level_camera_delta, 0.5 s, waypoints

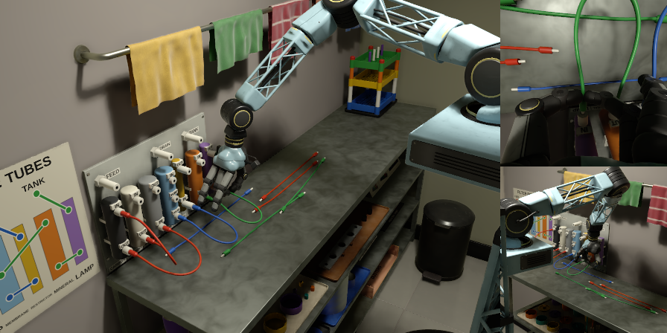R -101 779 1298, -14 99 -5, -61 -13 -78, 0, tips 0 -13 158, 30 102 173, 0 10 160, -30 102 173. Base. Camera 867, -2 46 89, 100 4 0

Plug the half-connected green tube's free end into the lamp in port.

R488497510508501510500t500505498i500499501m500493496r500498501 B500500500
